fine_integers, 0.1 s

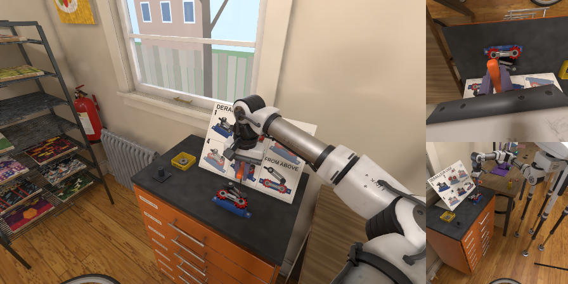R 703 -165 170, 1 0 -100, 51 86 1, 15. Base. Head -8 33. Camera 258 -12 594, 83 -12 -55, -14 -99 0
70262,-16461,16995,8348,30187,107,1515,0,0,0,-1382,5771

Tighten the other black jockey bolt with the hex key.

69761,-17046,16737,6411,30672,123,0,-11,0,0,-1377,5776
